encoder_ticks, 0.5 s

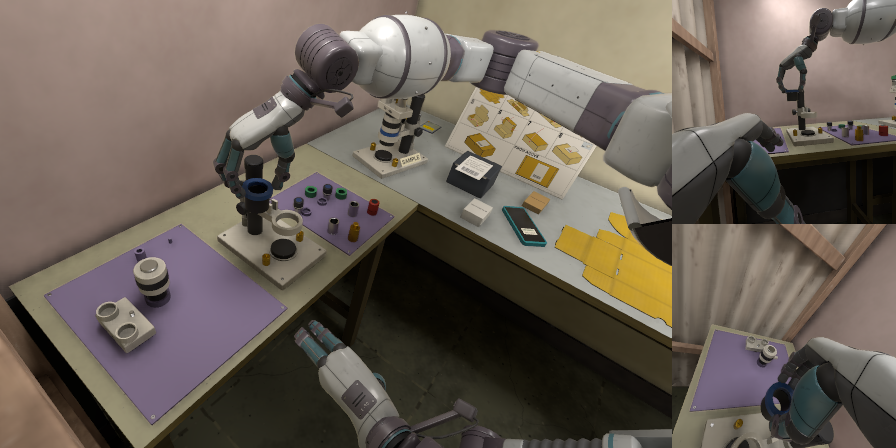R joints 111 55 -82 112 77 -57 16, 720 -134 210, 1 1 -100, 72 69 1, 51, tips 21 22 153, 34 93 154, 9 93 154. L joints 1 12 -12 141 29 -42 9, 459 18 31, 32 -60 -73, -89 9 -46, 119, tips 21 14 152, 30 -130 154, 6 -130 154. Torso joints 421. Base. Camera 402 366 636, 22 -72 -65, -91 -39 13
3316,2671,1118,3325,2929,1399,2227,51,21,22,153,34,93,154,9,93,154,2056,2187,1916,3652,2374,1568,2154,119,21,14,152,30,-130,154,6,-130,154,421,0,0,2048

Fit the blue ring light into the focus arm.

3279,2760,1108,3383,2933,1439,2185,36,22,36,151,33,86,154,9,86,152,2056,2186,1916,3653,2372,1567,2154,119,21,13,152,30,-130,154,6,-130,154,420,0,0,2048
